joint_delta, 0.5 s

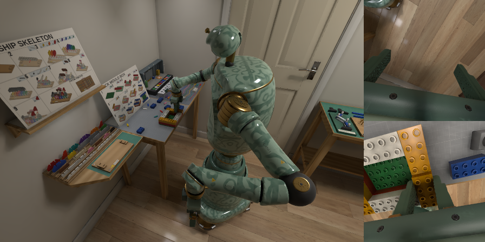R joints 36 55 -44 127 101 -123 -68, 371 -266 55, 0 0 -100, -25 -97 0, 31. L joints -62 54 56 135 101 -102 45, 215 470 84, 0 0 -100, 0 100 0, 110. Torso joints 280. Base. Camera 227 824 792, 8 -79 -61, -100 -10 0

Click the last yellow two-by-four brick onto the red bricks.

R483490502483469516477469 L500502500500500500502500 B500500500
